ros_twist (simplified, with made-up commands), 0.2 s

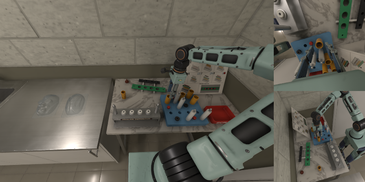R 441 -110 142, 0 0 -100, 100 0 0, 48. Base. Camera 0 132 646, 68 -2 -74, -3 -100 0

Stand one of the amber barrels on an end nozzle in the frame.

twist: {linear: {x: 0.000, y: -0.001, z: -0.003}, angular: {x: 0.01, y: -0.01, z: 0.00}}
gripper: {position: 0.048}
cmd_vel: {linear: {x: 0.000, y: 0.000}, angular: {z: 0.00}}
